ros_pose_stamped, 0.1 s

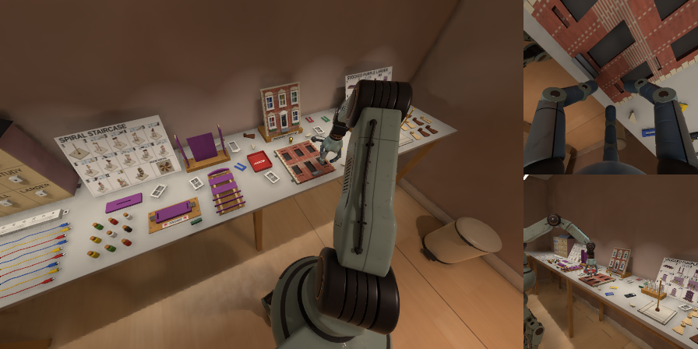R 428 -425 90, 2 1 -100, 30 -95 0, 45, tips 0 -30 146, 26 15 147, -26 15 147. Base. Camera 35 173 745, 55 -31 -78, -49 -87 0
pose: {position: {x: 0.4279, y: -0.4250, z: 0.0902}, orientation: {x: -0.988, y: -0.151, z: -0.013, w: 0.003}}
gripper: {position: 0.0446}
thumb: {thumb_x: 0.0000, thumb_y: -0.0299, thumb_z: 0.1462}
index: {index_x: 0.0264, index_y: 0.0152, index_z: 0.1466}
middle: {middle_x: -0.0265, middle_y: 0.0152, middle_z: 0.1469}
base: {forward: 0.0000, left: 0.0000, turn_left: 0.000}

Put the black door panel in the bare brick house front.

pose: {position: {x: 0.4416, y: -0.4542, z: 0.0778}, orientation: {x: -0.993, y: -0.115, z: -0.002, w: 0.000}}
gripper: {position: 0.0444}
thumb: {thumb_x: 0.0000, thumb_y: -0.0304, thumb_z: 0.1458}
index: {index_x: 0.0269, index_y: 0.0155, index_z: 0.1466}
middle: {middle_x: -0.0269, middle_y: 0.0147, middle_z: 0.1461}
base: {forward: 0.0000, left: -0.0001, turn_left: 0.000}
